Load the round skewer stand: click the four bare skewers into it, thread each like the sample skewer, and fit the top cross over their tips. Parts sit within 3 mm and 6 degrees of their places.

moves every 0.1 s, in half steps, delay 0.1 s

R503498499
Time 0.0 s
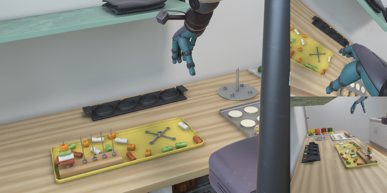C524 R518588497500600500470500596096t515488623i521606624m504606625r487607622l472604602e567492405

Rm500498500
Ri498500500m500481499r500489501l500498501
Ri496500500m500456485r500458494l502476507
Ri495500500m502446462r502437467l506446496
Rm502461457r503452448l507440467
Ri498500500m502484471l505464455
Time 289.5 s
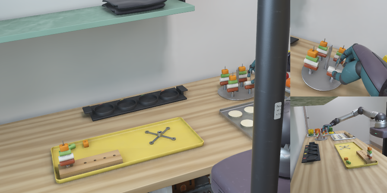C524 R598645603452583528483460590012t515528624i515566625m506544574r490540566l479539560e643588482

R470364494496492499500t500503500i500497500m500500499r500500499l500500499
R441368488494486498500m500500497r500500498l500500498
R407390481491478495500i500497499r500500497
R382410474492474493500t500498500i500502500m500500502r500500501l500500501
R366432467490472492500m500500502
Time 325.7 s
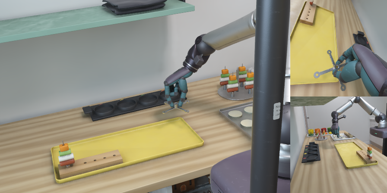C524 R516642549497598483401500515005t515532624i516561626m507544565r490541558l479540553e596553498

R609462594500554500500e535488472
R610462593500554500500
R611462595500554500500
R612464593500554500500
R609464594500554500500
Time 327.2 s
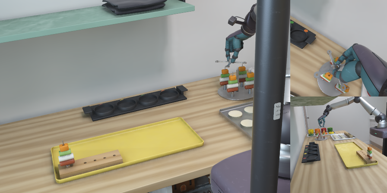C524 R578624604483598494468500595005t515532624i516561626m507544565r490541558l479540553e602553495

R550542540503524499500
R525538519
R511524506501506498500
hold
hold
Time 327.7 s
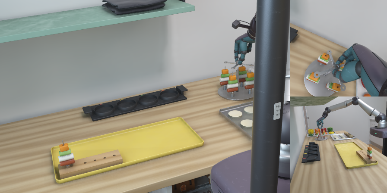C524 R586630611483598497481500598005t515532624i516561626m507544565r490541558l479540553e601558500

hold
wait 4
R497496497
hold
hold
R499498497
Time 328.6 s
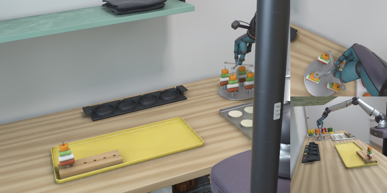C524 R586630611483599497481500598005t515532624i516561626m507544565r490541558l479540553e601558500

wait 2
R498502499504498501500
R498506499508496501500
R498512499508496501500
R498516499
R499518497504498501500
R501518498
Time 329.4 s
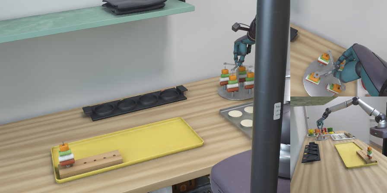C524 R586631612483599500480497598005t515532624i516561626m507544565r490541558l479540553e602559500

R501514498502500501500
hold
hold
R499498497
hold
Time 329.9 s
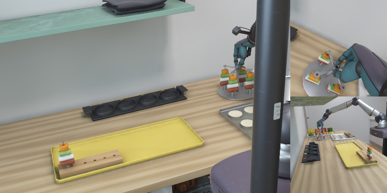C524 R586634612482598501479495598005t515532624i516561626m507544565r490541558l479540553e603560500

hold
R499502497501500498500
R499506497499500497500
R499510497499498497500
R499510497499498497500t500505499i500494498
